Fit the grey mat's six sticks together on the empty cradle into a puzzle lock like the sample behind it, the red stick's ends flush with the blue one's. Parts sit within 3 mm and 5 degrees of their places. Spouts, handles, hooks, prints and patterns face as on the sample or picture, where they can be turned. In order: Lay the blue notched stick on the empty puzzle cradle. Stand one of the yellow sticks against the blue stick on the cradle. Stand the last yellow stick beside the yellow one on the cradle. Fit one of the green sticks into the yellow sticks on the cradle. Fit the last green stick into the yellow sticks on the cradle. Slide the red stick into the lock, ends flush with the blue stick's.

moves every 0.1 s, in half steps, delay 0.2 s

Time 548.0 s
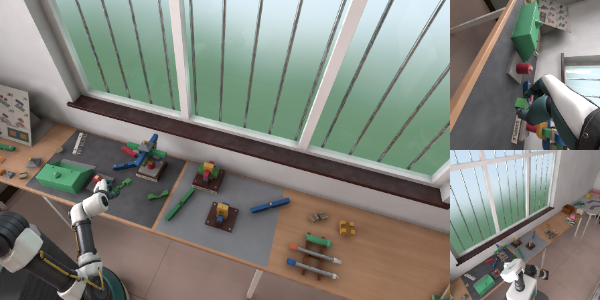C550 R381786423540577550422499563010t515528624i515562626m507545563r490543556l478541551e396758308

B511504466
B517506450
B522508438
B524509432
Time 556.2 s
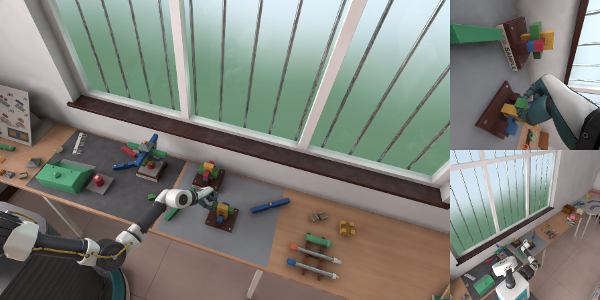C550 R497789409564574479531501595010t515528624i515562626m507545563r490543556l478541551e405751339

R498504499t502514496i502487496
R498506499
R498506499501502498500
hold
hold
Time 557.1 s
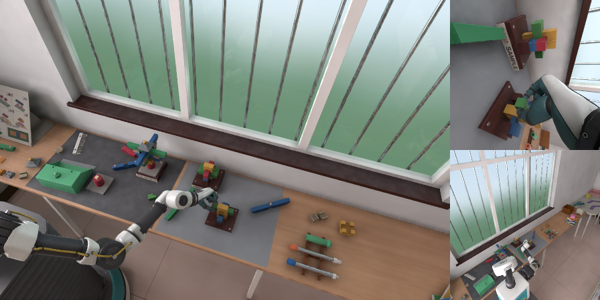C550 R497791409564574478532500595010t516529624i515562626m507545563r490543556l478541551e404751340

Rt499500500i500499500
Rt500498500i500502500
Rt500496500i499504500
Rt501493500i500509500m500500502r500499502l500499502
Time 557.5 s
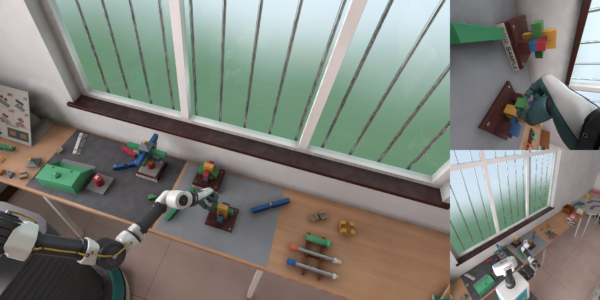C550 R497791409564574478532500595011t515528624i515562626m507545563r490543556l478541551e404751340

Rt500494500m500497504r500497503l500499504
Rt500498500i500505500m500499507r500498506l500499503
Ri500501499r500499504l501499505
R498490499m499500506l501499504
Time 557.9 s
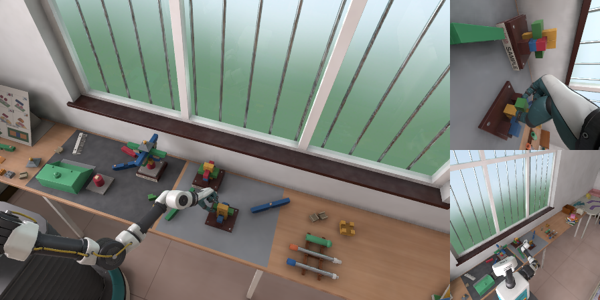C550 R497791409564574478532500595020t516522624i515570626m507544565r490542557l478541553e404751340

R498480499m499500505r500500502l501499504
R497466501t499501500m500500502r500500502l500500502
R496456500m500501502r500500502
R497454498i500499500r500500502l500500501
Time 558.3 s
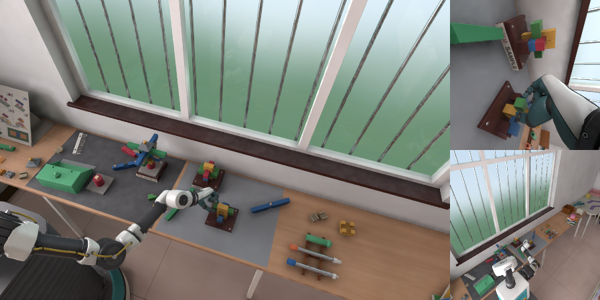C550 R497790409564574478532500595020t516522624i515571625m506543572r490541562l479539558e405751339

R497460496r500500502
R497474498r500500502
R498486499
R498492499
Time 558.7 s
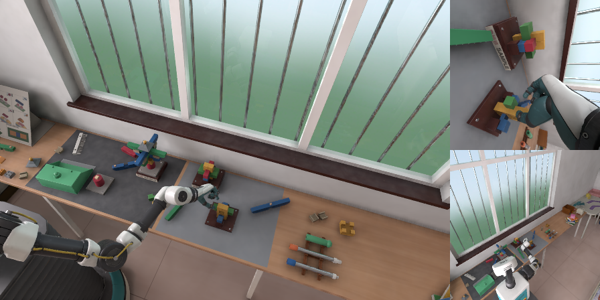C550 R497782409564574478532500595020t515523624i515571625m506543574r490540564l478539559e407749337

hold
hold
R487496502503504504500t500493500i500506500
R474498506505510507500t500481500i500518500
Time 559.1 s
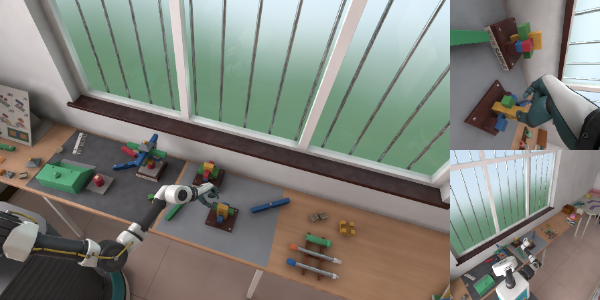C550 R497781409564574478532500595019t515523624i515571625m506544574r490541566l478539560e407748337

R456500512508516514500t500470500i500529500
R443500516513522518500t501473499i500525499
R435502519515526522500t500482498i500517498
R430502518516528525500
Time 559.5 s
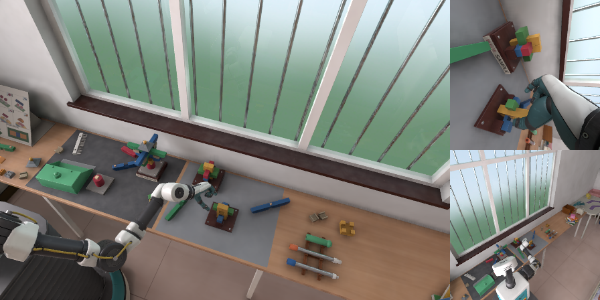C550 R492781411557579477539499592054t515500625i515594626m506544574r490541566l478539560e406750338

R430502518516528525500
R429502520516528525500
R428504519516528525500
R428504519516526525500
